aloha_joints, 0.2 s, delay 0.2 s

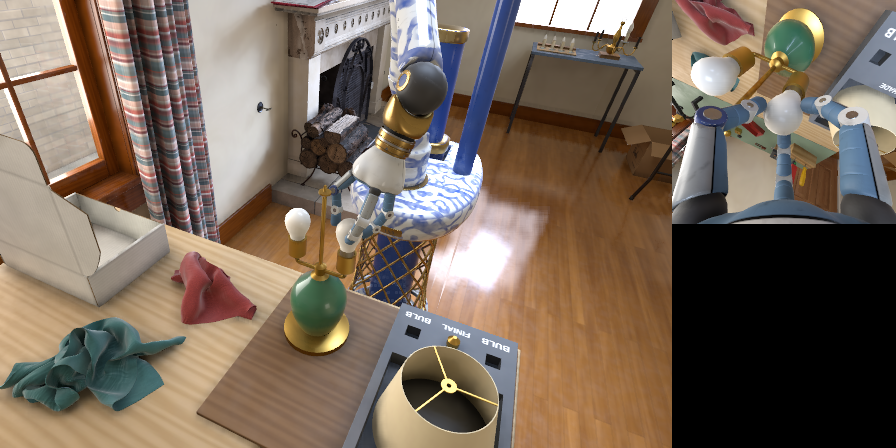R joints 31 13 50 115 -38 51 -38, 497 25 294, 28 -24 -93, 23 96 -18, 44, tips 0 -31 147, 26 15 146, -26 15 147. Torso joints 553. Base. Camera 1039 202 704, -76 -29 -58, -40 91 7
[0.546, 0.235, 0.876, 2.009, -0.669, 0.882, -0.657, 0.31, 0.000, -0.031, 0.147, 0.026, 0.015, 0.146, -0.026, 0.015, 0.147, 0.553, 0.000, 0.000, 0.000]

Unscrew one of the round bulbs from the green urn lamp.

[0.283, 0.445, 0.708, 1.713, -0.655, 1.309, 0.111, 0.35, 0.000, -0.033, 0.147, 0.028, 0.017, 0.146, -0.029, 0.017, 0.147, 0.553, 0.000, 0.000, 0.000]
